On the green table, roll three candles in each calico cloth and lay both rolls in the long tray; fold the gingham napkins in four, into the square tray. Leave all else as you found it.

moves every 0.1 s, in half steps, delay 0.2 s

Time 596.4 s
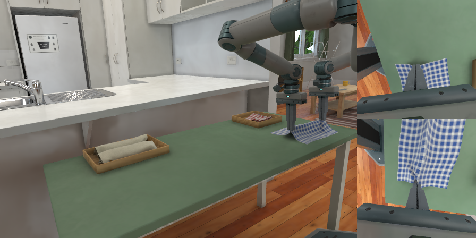C514 R685589558504600493451508587002e762499580 L629589526503600494450507587002e556481509

R501464494492500496500 L502462496491500494500
R502458493491500494500 L504458495491502494500e494472499
R502456493491500494500 L502456493491500494500e493472498
R501454492491500494500 L502454493489500496500e493474498
R501452492490500493500 L502452493488500494500e492474496
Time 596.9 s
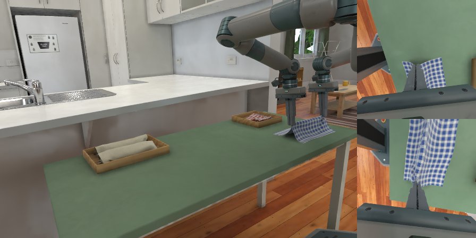C514 R685582557507599488451514586002e762496581 L629582525507599488451514586002e554476509

R503450490490500493500 L501450492488500494500
R503446490487500492500 L503446490487500492500
R504444489487500492500 L504442489487500492500
R503444490487502492500 L504442489487500492500
R504446489488500491500 L504446489487500492500
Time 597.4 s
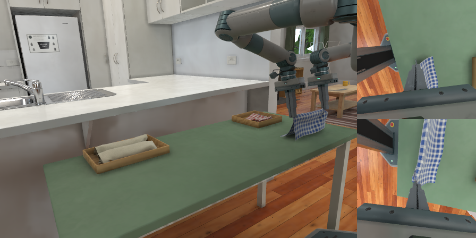C514 R686572555511597480452523585002e761492583 L630572524511597480452523584002e552470507

R503456490490500493500 L506458491490500493500
R502466493 L502468493
R501480494495500496500 L501480494496500498500
hold
hold
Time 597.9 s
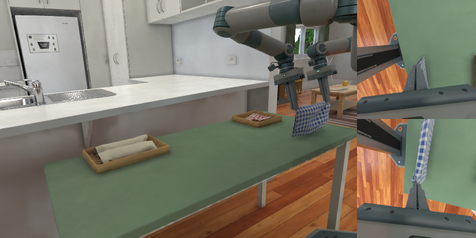C514 R686564554515595474453530583002e759489584 L631563523515595473453531583002e550467506

hold
hold
hold
hold
hold
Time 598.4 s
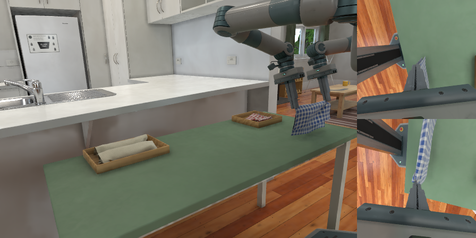C514 R687563554516595473453531583002e759489584 L631563523515595473453531583002e550467506

hold
hold
hold
hold
hold
